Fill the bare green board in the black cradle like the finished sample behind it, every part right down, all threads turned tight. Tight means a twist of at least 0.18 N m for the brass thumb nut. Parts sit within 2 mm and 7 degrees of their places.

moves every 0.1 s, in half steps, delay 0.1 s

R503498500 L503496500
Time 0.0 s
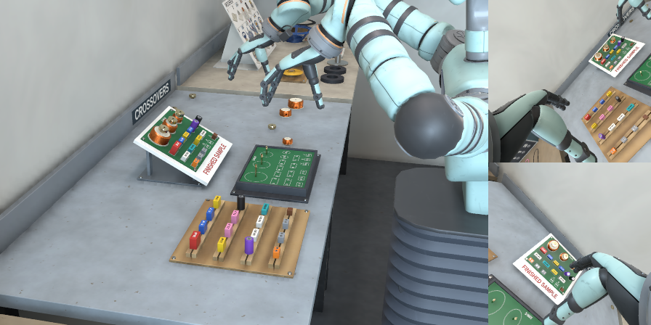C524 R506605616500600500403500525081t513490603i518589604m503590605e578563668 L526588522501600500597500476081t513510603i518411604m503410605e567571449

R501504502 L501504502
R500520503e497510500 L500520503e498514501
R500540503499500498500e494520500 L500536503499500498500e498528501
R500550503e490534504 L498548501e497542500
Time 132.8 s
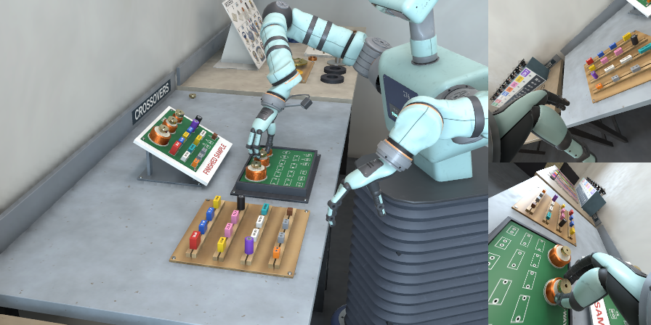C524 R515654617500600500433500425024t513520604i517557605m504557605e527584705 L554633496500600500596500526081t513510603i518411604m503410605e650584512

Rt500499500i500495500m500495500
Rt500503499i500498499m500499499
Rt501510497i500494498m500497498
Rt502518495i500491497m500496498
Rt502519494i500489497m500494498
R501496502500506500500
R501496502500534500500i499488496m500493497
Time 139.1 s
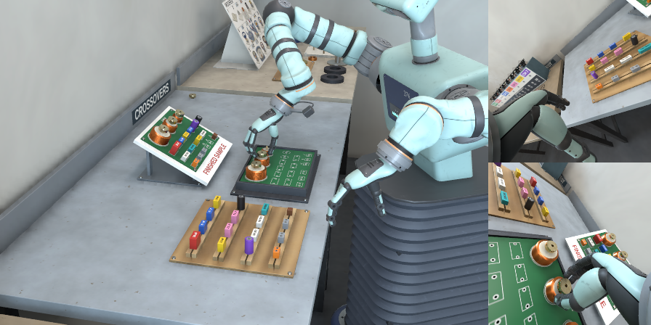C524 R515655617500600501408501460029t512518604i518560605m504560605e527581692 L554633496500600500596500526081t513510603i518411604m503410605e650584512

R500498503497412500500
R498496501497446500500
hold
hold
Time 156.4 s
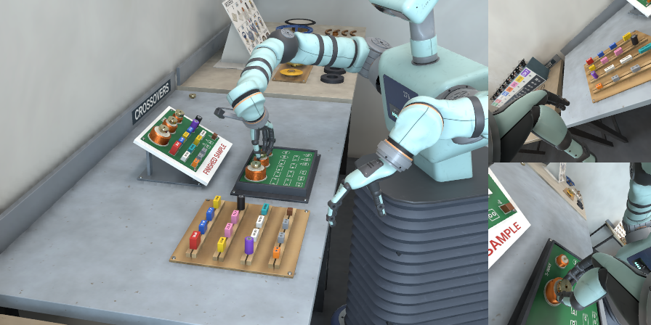C524 R514655617500600500558500582017t511523604i515553605m504552605e528596663 L554633496500600500596500526081t513510603i518411604m503410605e650584512

R501498504500518500500
R503498503498516501500
R503498503498510501500
R501498504500504500500
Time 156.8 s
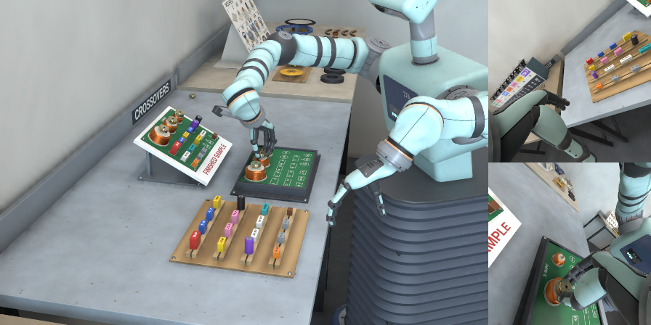C524 R514655617500600500567500574017t510523604i515553605m504552605e527598664 L554633496500600500596500526081t513510603i518411604m503410605e650584512

hold
hold
R503498503500508500500
R503498503500516500500e495520504
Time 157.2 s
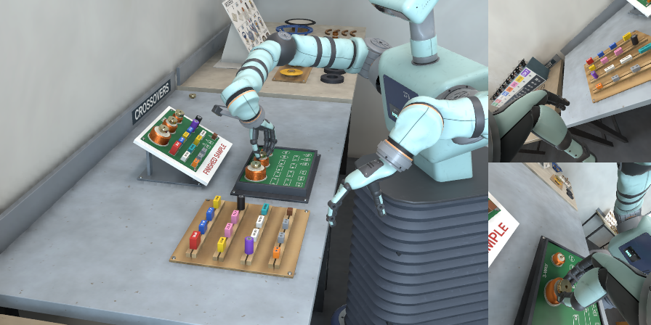C524 R514655617500600501568500573017t509523604i515553605m504552605e527598664 L554633496500600500596500526081t513510603i518411604m503410605e650584512

R501498504498520501500
R501498504498520501500t509529488
R503496503500518500500
R503496503500516500500
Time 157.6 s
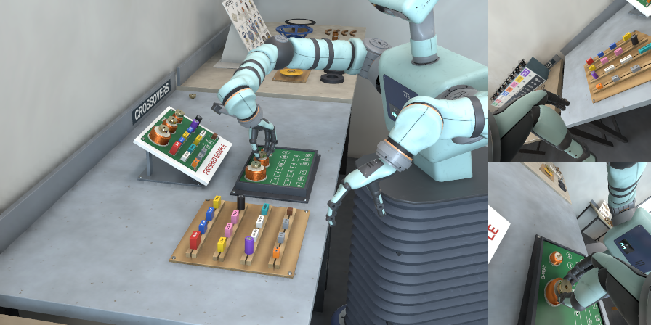C524 R514655617500600500578500563017t508523604i515553605m504552605e525601666 L554633496500600500596500526081t513510603i518411604m503410605e650584512

R501498504500510500500t511529488
hold
hold
hold
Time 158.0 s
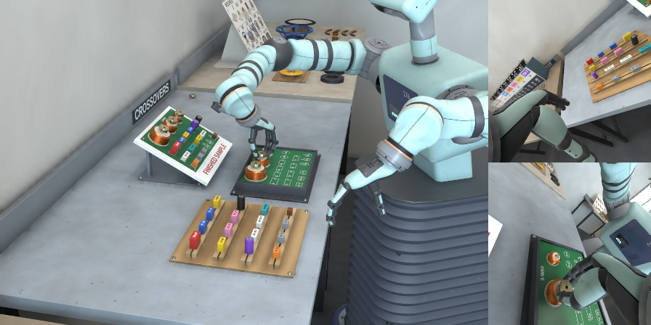C524 R514655618500600501581500558017t513522604i515552605m504552605e525602667 L554633496500600500596500526081t513510603i518411604m503410605e650584512

hold
hold
R503496500t504529488m500490495
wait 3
R503496500498510501500
R503496500497518500500
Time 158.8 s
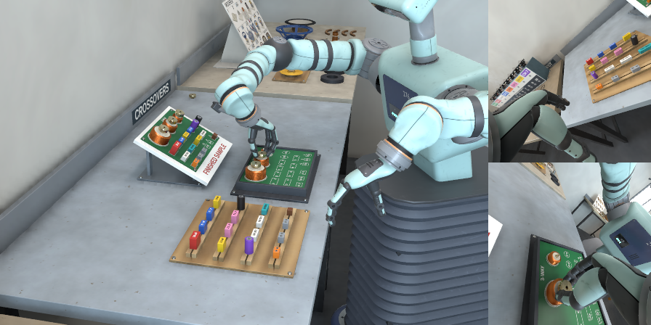C524 R514655618500600501582500558017t513523604i515552605m503552605e525602667 L554633496500600500596500526081t513510603i518411604m503410605e650584512

R503498500499518498500t503529489
R504496499500518500500
R504496499500518500500
R503498497500518500500
